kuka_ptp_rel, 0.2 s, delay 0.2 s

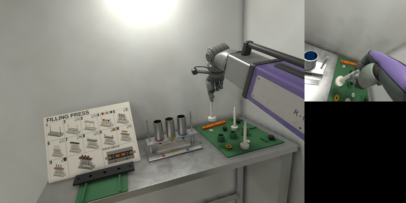R joints -3 107 82 -15 -73 23, 697 0 1117, 0 -1 -100, 94 -35 0, 0, tips 15 41 121, 17 62 122, 7 33 72, -8 29 65, -17 31 57. Torso joints 650. Base. Camera 8 356 1366, 95 -12 -29, -16 -98 -14

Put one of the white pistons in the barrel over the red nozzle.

PTP_REL {A1 -3.96, A2 0.98, A3 21.0, A4 -1.79, A5 -2.09, A6 3.58}
